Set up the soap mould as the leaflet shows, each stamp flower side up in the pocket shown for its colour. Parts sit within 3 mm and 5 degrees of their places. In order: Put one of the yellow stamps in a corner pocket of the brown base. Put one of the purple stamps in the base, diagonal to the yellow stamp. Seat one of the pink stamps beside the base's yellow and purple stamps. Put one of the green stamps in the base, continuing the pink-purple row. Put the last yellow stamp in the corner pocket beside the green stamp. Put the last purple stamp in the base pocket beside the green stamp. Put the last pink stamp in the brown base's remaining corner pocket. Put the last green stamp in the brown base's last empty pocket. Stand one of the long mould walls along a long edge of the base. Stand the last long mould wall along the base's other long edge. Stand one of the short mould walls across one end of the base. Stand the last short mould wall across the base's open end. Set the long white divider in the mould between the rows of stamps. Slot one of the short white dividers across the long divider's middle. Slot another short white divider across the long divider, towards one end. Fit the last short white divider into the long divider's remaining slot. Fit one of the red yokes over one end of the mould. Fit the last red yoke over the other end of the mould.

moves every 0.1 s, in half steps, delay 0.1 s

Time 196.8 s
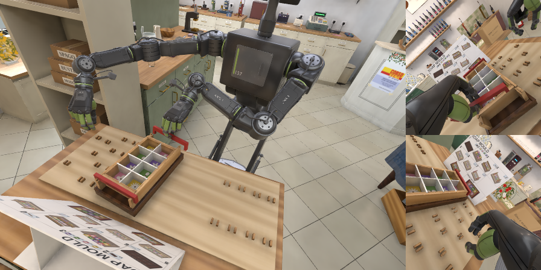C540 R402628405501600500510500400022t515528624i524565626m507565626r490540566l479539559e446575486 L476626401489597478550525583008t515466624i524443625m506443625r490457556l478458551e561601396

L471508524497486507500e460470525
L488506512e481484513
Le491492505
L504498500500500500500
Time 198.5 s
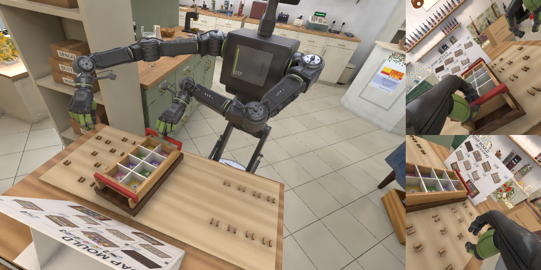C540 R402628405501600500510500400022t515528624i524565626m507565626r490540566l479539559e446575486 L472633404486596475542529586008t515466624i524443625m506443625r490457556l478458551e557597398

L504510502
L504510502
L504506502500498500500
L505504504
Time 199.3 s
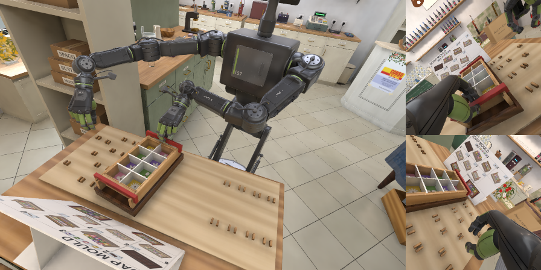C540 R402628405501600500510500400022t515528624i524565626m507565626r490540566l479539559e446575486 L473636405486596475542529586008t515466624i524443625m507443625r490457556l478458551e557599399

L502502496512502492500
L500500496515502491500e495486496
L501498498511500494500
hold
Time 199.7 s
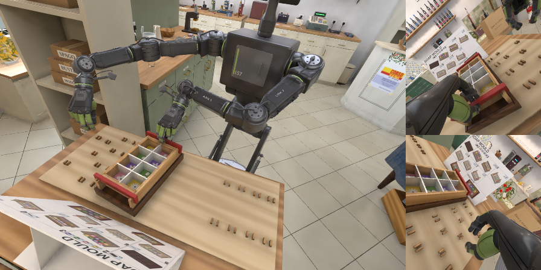C540 R402628405501600500510500400022t515528624i524565626m507565626r490540566l479539559e446575486 L472637404491598484544518588008t515466624i524443625m507442625r490457556l478458551e557597398

L504498502502500501500
hold
Lt501493498m499504499
Lt501497499i500503499m500502499
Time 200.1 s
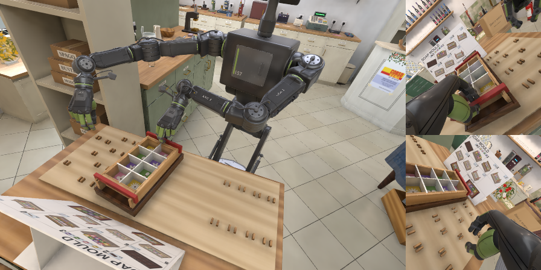C540 R402628405501600500510500400022t515528624i524565626m507565626r490540566l479539559e446575486 L472637404491599486543517588008t515466624i524443625m506442625r490457556l478458551e557597398

Lt500501500i500499500m500499500
Lt500503500i500497500m500497500
Lt500504500i500495500m500495500
Lt500505500i500493500m500493500r500501502l500501501
Lt500503500m500493500r500502506l501502505
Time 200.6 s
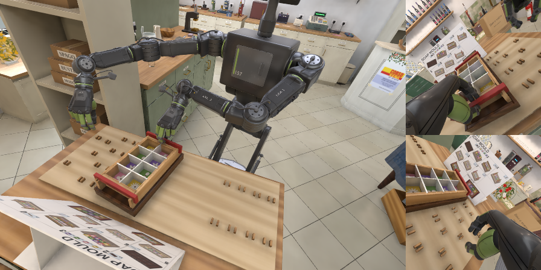C540 R402628405501600500510500400022t515528624i524565626m507565626r490540566l479539559e446575486 L472637404491599486544517588016t515469624i524439625m506438625r490457556l478458551e557597398

Lm500497500r500501504l500501504
Lt500500501r500503504l500501503
Lm500501500r500502504l501502503
Ll501502503
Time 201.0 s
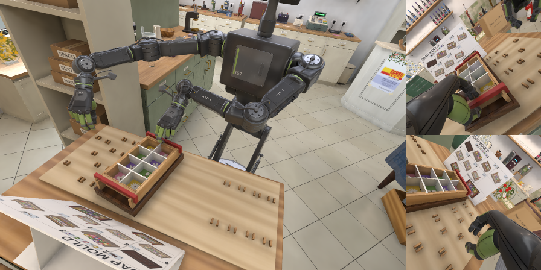C540 R402628405501600500510500400022t515528624i524565626m507565626r490540566l479539559e446575486 L472637404491599486544517588023t515471624i524434626m506434625r490460561l478460555e557597398

hold
Lr500500502l500500502
Lt500501500
Lr500499501
Lr500499501l500499501
L504496500
hold
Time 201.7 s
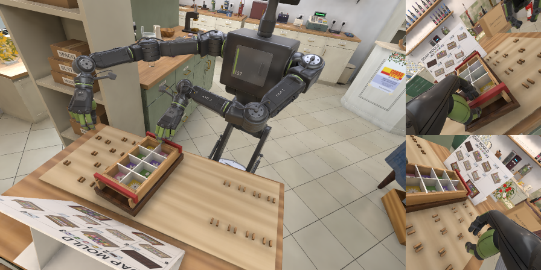C540 R402628405501600500510500400022t515528624i524565626m507565626r490540566l479539559e446575486 L473637404491599486543517588023t515472625i524434626m506435625r490460566l478461560e557597398

hold
L504486500e495486496
L504472500e493472490
L508446502503500497500e490450482
L515424505509500495500t500505500i500495500m500494500e489428475
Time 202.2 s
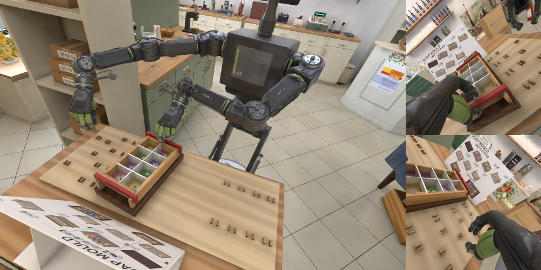C540 R402628405501600500510500400022t515528624i524565626m507565626r490540566l479539559e446575486 L473633404491599486544516589023t515472625i524434626m506435625r490460566l478461560e557592396

L531416510510500493500t500515500i500485500m500485500e497414468
L545418516510500493500e507412466
L561428521510500493500e516414465
L568442525510500493500e521416468
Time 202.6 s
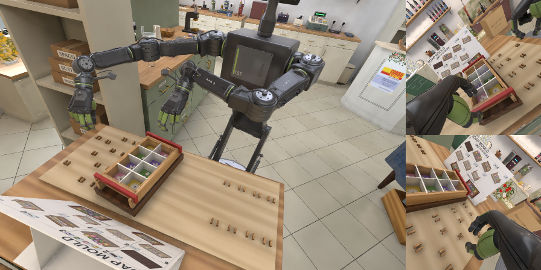C540 R402628405501600500510500400022t515528624i524565626m507565626r490540566l479539559e446575486 L480616407496600492544509589050t515485625i524421626m506421625r490460566l478461560e558573388

Re502502492 L566460524510500493500e522424475
L557476520508500493500e523438480
L540490514506500496500e513460491
L521498507503500497500e505474498
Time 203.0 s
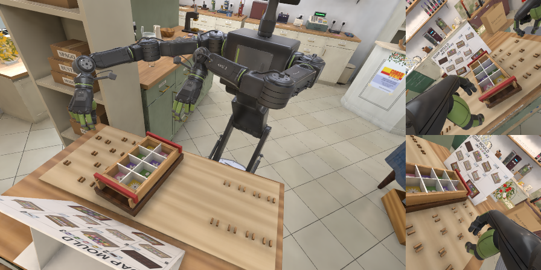C540 R402628405501600500510500400022t515528624i524565626m507565626r490540566l479539559e446575486 L493609411500600498544502590053t515487625i524419626m506420625r490460566l478461560e563560383

L509500504
hold
L504498502
hold
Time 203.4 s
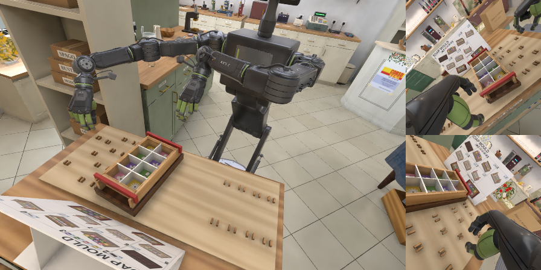C540 R402628405501600500510500400022t515528624i524565626m507565626r490540566l479539559e446575486 L494610412501600499544500590053t515487625i524419626m506420625r490460566l478461560e563558383

hold
hold
hold
hold
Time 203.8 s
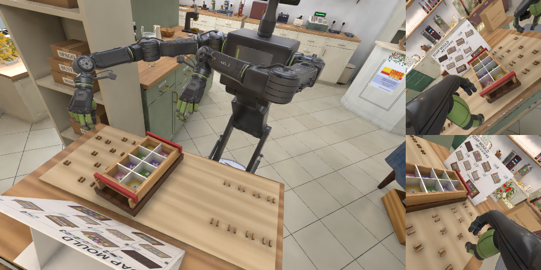C540 R402628405501600500510500400022t515528624i524565626m507565626r490540566l479539559e446575486 L494610412501600499544500590053t515487625i524419626m506420625r490460566l478461560e563558383

hold
hold
hold
hold
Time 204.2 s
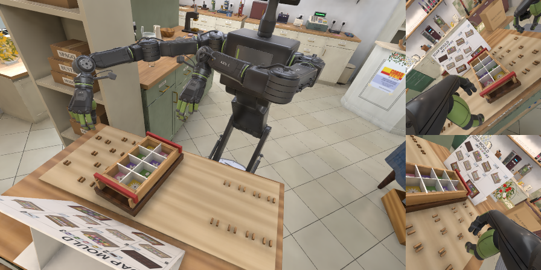C540 R402628405501600500510500400022t515528624i524565626m507565626r490540566l479539559e446575486 L494610412501600499544500590053t515487625i524419626m506420625r490460566l478461560e563558383

done
